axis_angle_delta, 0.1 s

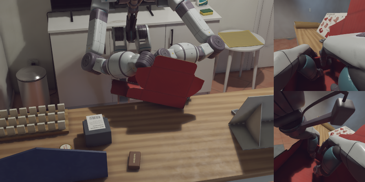R 785 76 845, 9 18 -98, 20 96 19, 51, tips 22 22 153, 30 93 155, 6 93 154. L 774 123 808, 58 -13 -80, -21 -98 0, 12, tips 22 -44 152, 30 -78 155, 6 -76 154. Base. Camera 2343 -413 1902, -83 15 -54, 18 98 0

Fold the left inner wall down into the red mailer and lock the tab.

right position: -0.1 0.1 -0.5; rotation: -0.96 0.25 0.11 1.5; gripper: 5.2; thumb: 0.0 0.0 0.0; index: 0.0 0.2 -0.1; middle: 0.0 0.1 0.1
left position: 0.0 -0.1 0.3; rotation: -0.47 -0.46 -0.75 0.1; gripper: 2.4; thumb: 0.0 0.8 0.1; index: 0.0 -0.4 0.0; middle: 0.0 -0.5 0.0
base: 0.0 0.0 0.0
